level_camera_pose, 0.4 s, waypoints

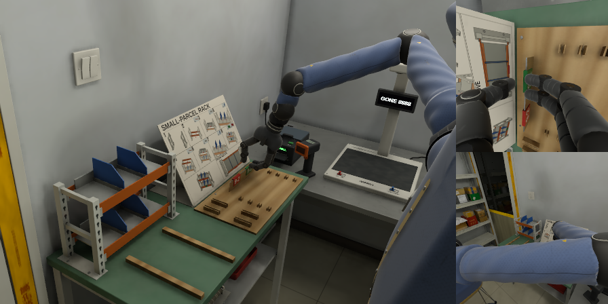R 144 715 1364, -30 94 17, 81 35 -47, 18, tips 0 -44 176, 15 -4 167, -15 -3 167. Base. Camera 769, 3 44 90, 100 -6 0
R536679591470594517581535453018t500500500i500500500m500500500 B500500500

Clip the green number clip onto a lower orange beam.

R536683591470594517581535453017
